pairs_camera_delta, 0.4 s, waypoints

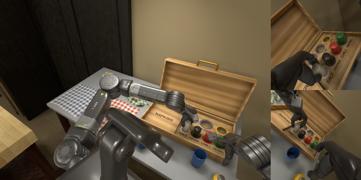R 354 251 606, 1 79 62, 44 -56 70, 74, tips 15 2 124, 23 91 126, 7 91 126, -10 41 66, -22 40 59. L 272 175 811, 2 80 60, -85 34 -41, 29, tips 15 -23 124, 24 -67 126, 6 -66 125, -10 -42 56, -22 -42 51. Base. Camera 724, -1 -79 -62

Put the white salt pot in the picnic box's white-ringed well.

R: rotation rx=+0.0 ry=+0.0 rz=+0.0 grip=+1 thumb thumb_x=+0 thumb_y=+0 thumb_z=+0 index index_x=+0 index_y=+0 index_z=+0 middle middle_x=+0 middle_y=+0 middle_z=+0 ring ring_x=+0 ring_y=+0 ring_z=-1 little little_x=+0 little_y=+0 little_z=+0 | L: position x=+0 y=+11 z=+8 rotation rx=+0.0 ry=+0.1 rz=+0.0 grip=-15 thumb thumb_x=+2 thumb_y=-22 thumb_z=-6 index index_x=-2 index_y=+13 index_z=-4 middle middle_x=+0 middle_y=+9 middle_z=-3 ring ring_x=+0 ring_y=+0 ring_z=+0 little little_x=+0 little_y=+0 little_z=+0
